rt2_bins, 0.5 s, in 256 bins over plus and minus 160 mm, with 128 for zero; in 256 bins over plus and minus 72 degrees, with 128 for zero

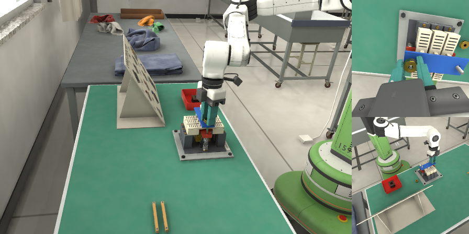R 854 -62 137, 0 0 -100, -5 -100 0, 26. Base. Camera 1410 636 639, -46 -74 -49, -86 50 4

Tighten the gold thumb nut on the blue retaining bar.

0 128 128 128 128 128 23 254 128 128 128
